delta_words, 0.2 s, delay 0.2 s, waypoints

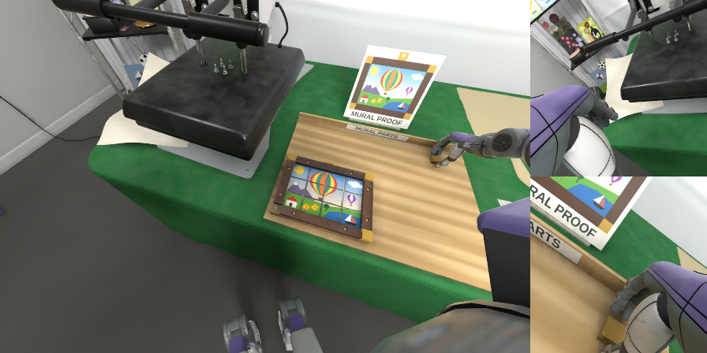R 590 498 402, 1 100 4, 31 -5 95, 40, tips 15 19 125, 24 74 126, 6 74 125, -10 40 66. L -303 112 120, 0 100 0, 28 0 -96, 96, tips 15 12 123, 21 -106 124, 4 -106 125, -13 -107 122. Base. Head -16 57. Camera 520, 0 84 55, 100 0 0

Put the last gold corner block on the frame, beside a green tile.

R down 1 away 1 tipaway 0 close 14t500510500i500490500m500492500r500500500 L away 1 tipaway 0 B500500500 E501498
